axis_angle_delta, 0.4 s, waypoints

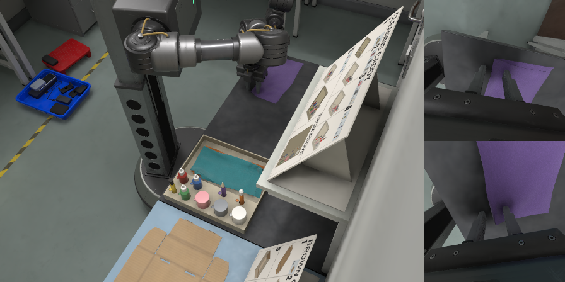R 353 29 16, 6 -2 -100, 96 -28 6, 34. L 420 217 16, 6 -1 -100, 96 -29 6, 34. Base. Camera 526 -1145 1253, -18 58 -80, 98 20 -8

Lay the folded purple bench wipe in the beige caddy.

right position: 0.1 0.0 -0.3; rotation: 0.90 0.15 -0.40 0.1
left position: 0.0 0.0 -0.3
base: 0.0 0.0 0.0
